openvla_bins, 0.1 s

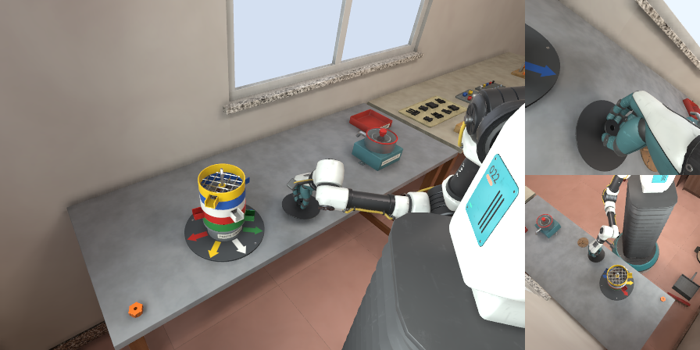R 127 88 1089, -3 78 63, -34 -60 72, 24, tips 16 27 124, 21 66 125, 4 68 126, -13 61 122, -28 64 109. Base. Camera 790, 3 -78 -63

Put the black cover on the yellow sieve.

121 114 120 128 121 123 26 128 128 128 127 127 128 128 128 128 128 128 128 128 128 128 128 128 128
